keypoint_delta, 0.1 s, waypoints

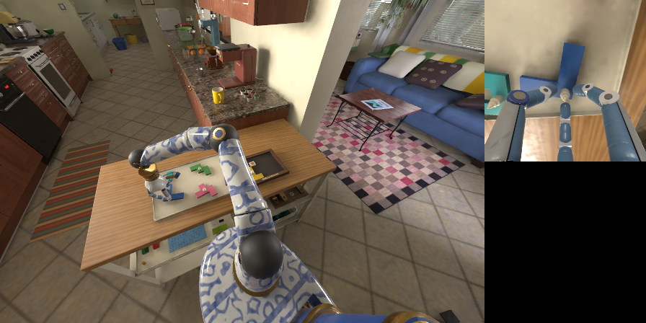R -367 678 403, 1 100 -1, -17 0 -99, 29, tips 0 -23 146, 19 11 147, -19 11 146. Base. Camera 713, 0 74 68, 100 0 0

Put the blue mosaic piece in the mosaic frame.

R500504499500501498501501507t500502500i497498500m502499500 B500500500
